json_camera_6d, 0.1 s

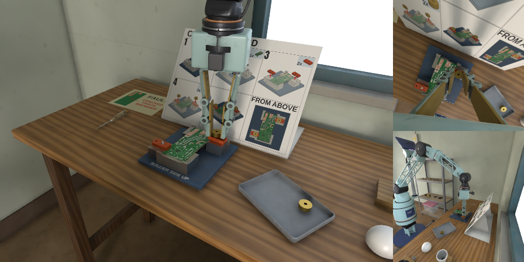R 53 -11 715, -1 86 52, 96 15 -23, 26. Camera 440, 1 -86 -51
{"arm": {"position": [0.053, -0.011, 0.715], "rotation": [0.277, -0.495, 0.823, 0.961, 0.154, -0.231], "gripper": 0.026}}

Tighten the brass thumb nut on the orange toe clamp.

{"arm": {"position": [0.054, -0.011, 0.716], "rotation": [0.593, -0.410, 0.693, 0.805, 0.318, -0.500], "gripper": 0.023}}
